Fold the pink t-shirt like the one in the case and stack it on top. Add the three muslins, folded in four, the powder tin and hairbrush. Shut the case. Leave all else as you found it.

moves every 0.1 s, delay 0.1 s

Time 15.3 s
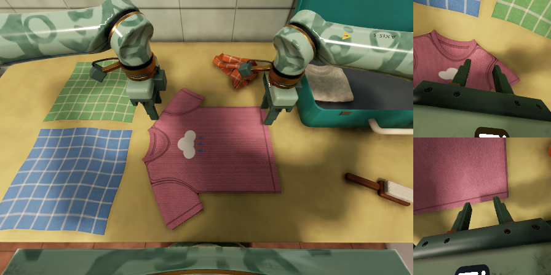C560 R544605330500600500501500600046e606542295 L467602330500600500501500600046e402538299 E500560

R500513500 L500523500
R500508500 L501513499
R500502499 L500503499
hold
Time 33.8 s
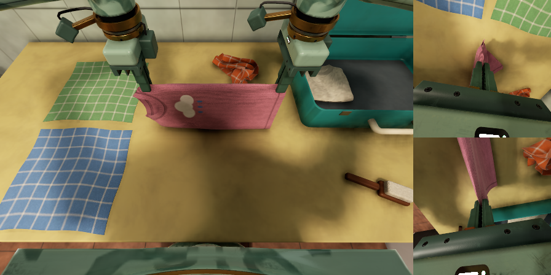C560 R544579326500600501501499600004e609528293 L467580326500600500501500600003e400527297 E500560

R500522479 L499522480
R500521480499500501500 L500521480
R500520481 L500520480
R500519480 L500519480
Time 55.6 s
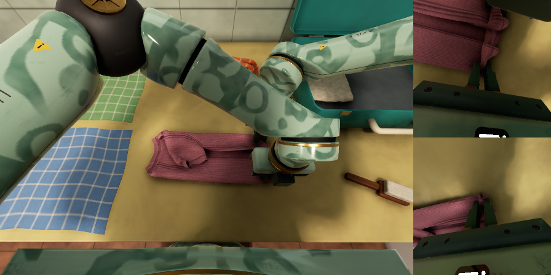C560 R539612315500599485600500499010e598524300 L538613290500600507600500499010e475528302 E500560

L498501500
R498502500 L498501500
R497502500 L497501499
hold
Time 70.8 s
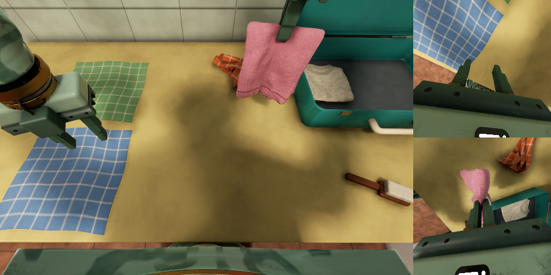C560 R539548335501600508510492599006e598495288 L445576294500600500594500533045e378508270 E500560

R513499507501493500500
hold
hold
hold
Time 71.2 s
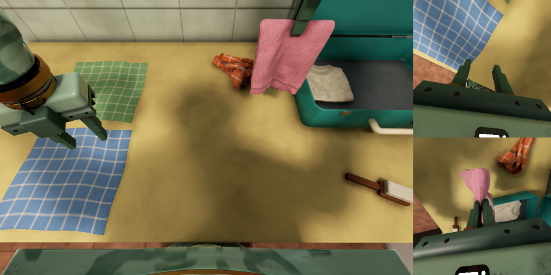C560 R543548337500600509501491600006e600496287 L445576294500600500594500533045e378508270 E500560

hold
hold
hold
hold
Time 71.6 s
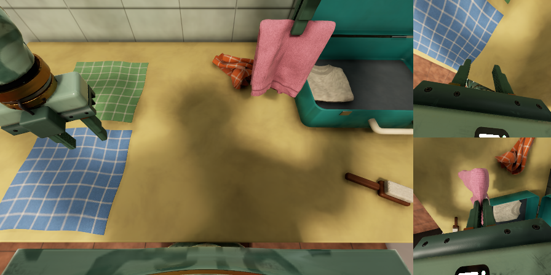C560 R543548337500600509501491600006e600496287 L445576294500600500594500533045e378508270 E500560

hold
hold
hold
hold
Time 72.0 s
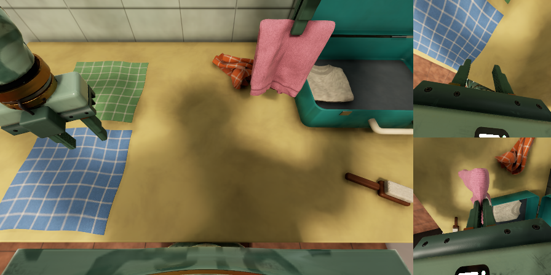C560 R543548337500600509501491600006e600496287 L445576294500600500594500533045e378508270 E500560

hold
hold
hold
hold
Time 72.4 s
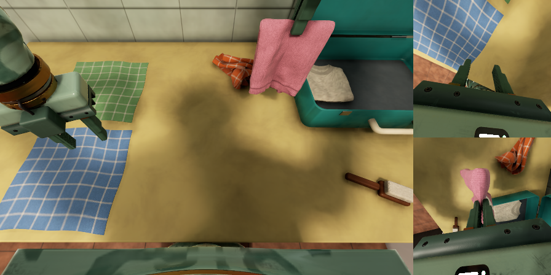C560 R543548337500600509501491600006e600496287 L445576294500600500594500533045e378508270 E500560

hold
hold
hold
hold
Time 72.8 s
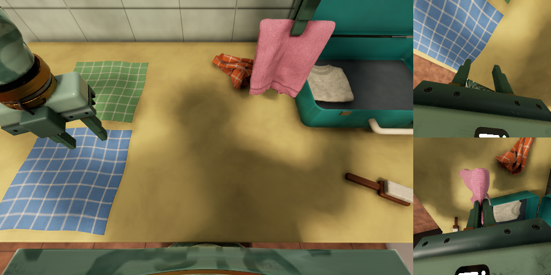C560 R543548337500600509501491600006e600496287 L445576294500600500594500533045e378508270 E500560

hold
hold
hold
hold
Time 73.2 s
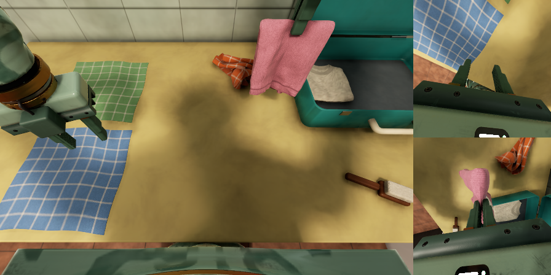C560 R543548337500600509501491600006e600496287 L445576294500600500594500533045e378508270 E500560

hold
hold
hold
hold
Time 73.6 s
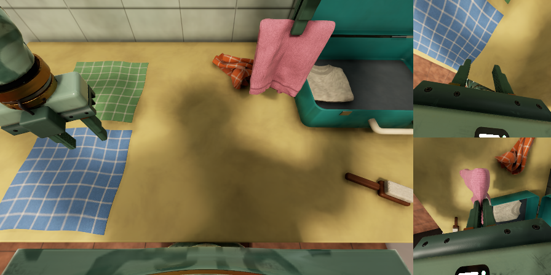C560 R543548337500600509501491600006e600496287 L445576294500600500594500533045e378508270 E500560

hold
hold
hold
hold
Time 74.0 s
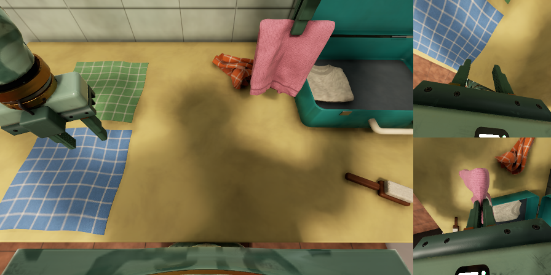C560 R543548337500600509501491600006e600496287 L445576294500600500594500533045e378508270 E500560

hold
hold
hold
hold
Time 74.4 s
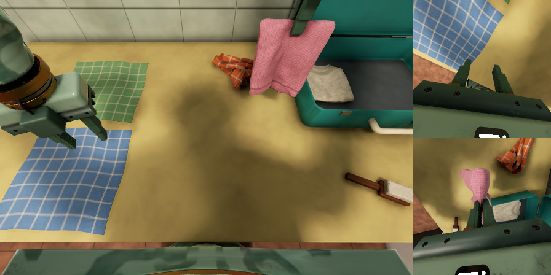C560 R543548337500600509501491600006e600496287 L445576294500600500594500533045e378508270 E500560

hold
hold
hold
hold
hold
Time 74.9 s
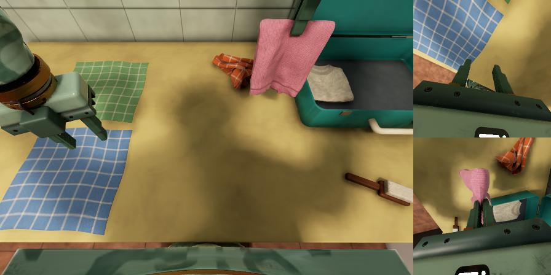C560 R543548337500600509501491600006e600496287 L445576294500600500594500533045e378508270 E500560

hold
R513499508501500500500
R526498517503499500500
R530498520504499500500
R529498520505500500500
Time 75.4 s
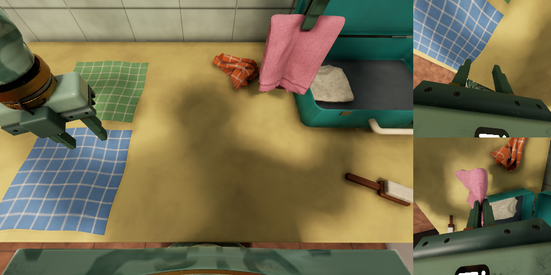C560 R550547342500599512501488599006e602496286 L445576294500600500594500533045e378508270 E500560

R528498520505500500500
R527498520504500500500
R527499520504500500500
R526499520505500499500
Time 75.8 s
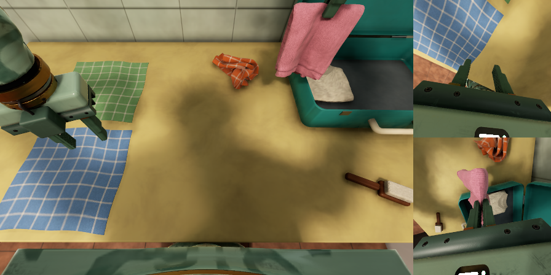C560 R564547352499598519501481598006e607499284 L445576294500600500594500533045e378508270 E500560

R525499520505500499500
R523499520504500500500
R522499520504500500500
R522498520505500500500
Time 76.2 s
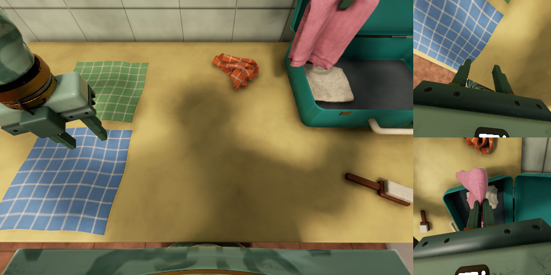C560 R574547361500597524501476597006e609501284 L445576294500600500594500533045e378508270 E500560

R521498520505500500500
R521499521505500500500
R520500521506500499500
R520501522507500499500
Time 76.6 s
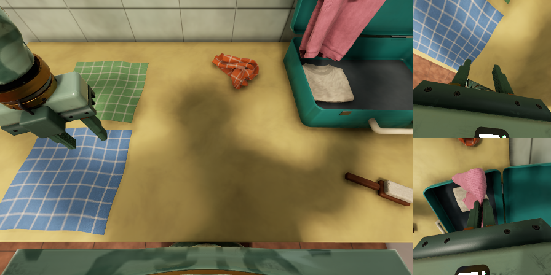C560 R585547371500595532501468595006e609504286 L445576294500600500594500533045e378508270 E500560

R521502524507500500500
R522504525507500500500
R520505525507500500500
R519506524507500500500
